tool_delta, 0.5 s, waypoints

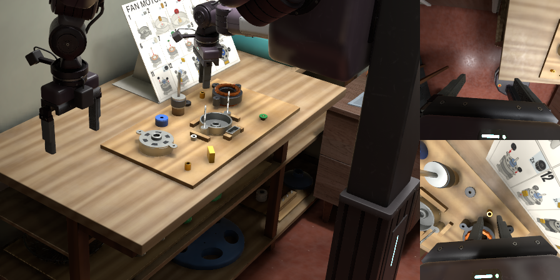R 33 887 1871, 0 100 0, -28 0 96, 30. L -231 701 1200, 0 100 0, 58 0 82, 110. Base. Camera 953, 3 50 86, 100 -6 0

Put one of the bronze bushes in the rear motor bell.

R502500530 L500500501500500500500 B500500500
